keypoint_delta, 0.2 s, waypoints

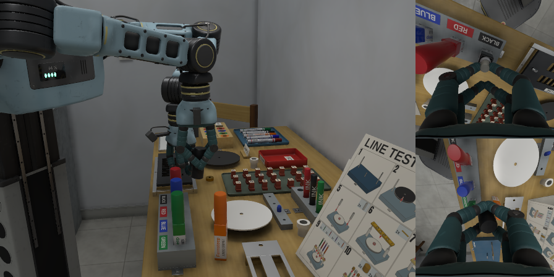R -28 273 746, 0 100 0, 100 0 6, 0, tips 19 0 127, 19 6 132, -19 5 132, -19 -1 127. L -77 369 919, 0 100 0, -44 0 90, 10, tips 19 13 130, 19 -13 131, -19 -5 128, -19 5 128. Base. Camera 487, -1 29 96, 100 2 0

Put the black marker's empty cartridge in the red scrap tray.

R500500500t499531473i500451441m500452439r500541453 L500477500505499491496499508t500486493i500523488m500515491r500485491 B500500500
